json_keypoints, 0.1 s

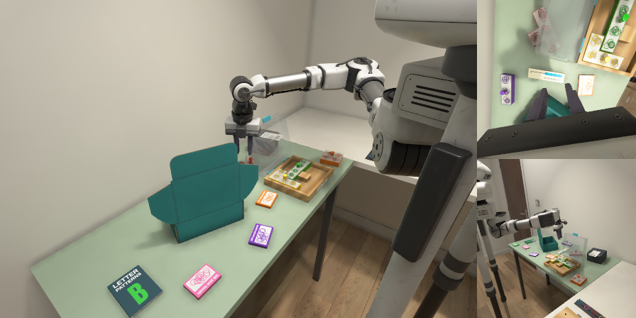R 706 97 160, 8 -7 -99, -67 -74 0, 34. Base. Camera 6 522 599, 75 -43 -50, -51 -86 -2
{"arm": {"points": [696.4, 105.7, 279.0, 724.1, 117.1, 159.7, 688.0, 77.5, 159.6]}, "base": [0.0, 0.0, 0.000]}

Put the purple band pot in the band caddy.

{"arm": {"points": [725.9, 148.2, 263.5, 753.2, 163.7, 144.6, 727.4, 116.8, 144.6]}, "base": [-0.2, 0.2, 0.000]}
